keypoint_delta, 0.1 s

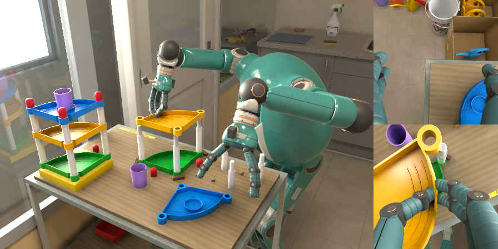R -120 543 1178, -23 95 -19, -53 4 85, 0, tips 0 -7 144, 12 5 146, -12 6 146. L 91 518 715, -31 82 -48, -84 0 55, 126, tips 0 75 145, 12 -74 147, -12 -74 147. Base. Camera 759, -1 45 89, 100 2 0

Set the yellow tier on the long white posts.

R493507511501499499502500500t500531477i500473483m500474484 L500500499 B500500500
